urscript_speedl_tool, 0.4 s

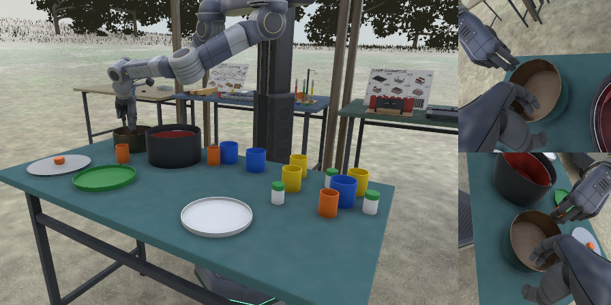R -442 309 1420, -4 99 17, 25 17 -95, 40, tips 15 19 124, 24 74 125, 6 74 125, -10 40 66, -22 39 60. L -393 309 1232, 5 98 -17, 25 -17 -95, 40, tips 15 -19 124, 23 -74 126, 6 -74 125, -10 -40 66, -21 -39 60. Base. Camera 426, 0 32 95, 100 0 0

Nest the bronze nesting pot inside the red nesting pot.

speedl(in_tool([-0.001, 0.005, -0.001, 0.00, 0.00, 0.00]), a=5) # right
rq_move(148) # right
set_thumb([0.000, 0.000, 0.000]) # right
set_index([0.000, 0.000, 0.000]) # right
set_middle([0.000, 0.000, 0.000]) # right
set_ring([0.000, 0.000, 0.000]) # right
set_little([0.000, 0.000, 0.000]) # right
speedl(in_tool([0.000, 0.002, 0.000, 0.00, 0.00, 0.00]), a=5) # left
rq_move(150) # left
set_thumb([0.000, 0.000, 0.000]) # left
set_index([0.000, 0.000, 0.000]) # left
set_middle([0.000, 0.000, 0.000]) # left
set_ring([0.000, 0.000, 0.000]) # left
set_little([0.000, 0.000, 0.000]) # left
set_base([0.000, 0.000, 0.000])
